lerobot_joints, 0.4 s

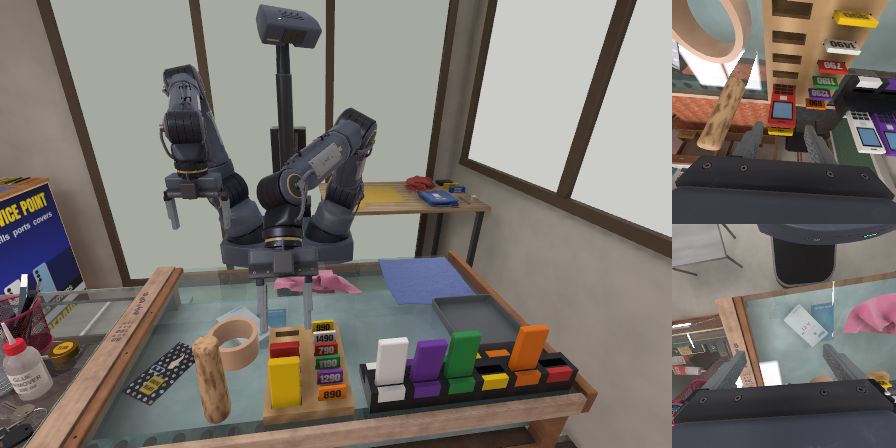R joints -51 10 -39 103 -14 74 17, 387 -183 1101, 0 0 -100, 0 100 0, 110. L joints -19 51 7 62 -50 50 47, 698 39 1056, 57 3 -82, -6 100 0, 58. Torso joints 530. Base. Camera 1100 83 1405, -91 8 -40, 8 100 2
{"right_j1.pos": -51.3, "right_j2.pos": 10.3, "right_j3.pos": -38.6, "right_j4.pos": 102.7, "right_j5.pos": -13.7, "right_j6.pos": 74.3, "right_j7.pos": 17.2, "right_grip.pos": 100, "left_j1.pos": -19.2, "left_j2.pos": 51.2, "left_j3.pos": 7.2, "left_j4.pos": 61.7, "left_j5.pos": -49.8, "left_j6.pos": 50.2, "left_j7.pos": 46.8, "left_grip.pos": 53, "t1.pos": 529.8, "forward.pos": 0.0, "left.pos": 0.0, "turn_left.pos": 0.0}

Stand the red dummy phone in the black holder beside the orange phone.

{"right_j1.pos": -51.3, "right_j2.pos": 10.2, "right_j3.pos": -38.6, "right_j4.pos": 102.6, "right_j5.pos": -13.7, "right_j6.pos": 74.4, "right_j7.pos": 17.2, "right_grip.pos": 100, "left_j1.pos": -18.1, "left_j2.pos": 55.3, "left_j3.pos": 7.5, "left_j4.pos": 58.7, "left_j5.pos": -51.0, "left_j6.pos": 48.7, "left_j7.pos": 46.9, "left_grip.pos": 53, "t1.pos": 529.4, "forward.pos": 0.0, "left.pos": 0.0, "turn_left.pos": 0.0}
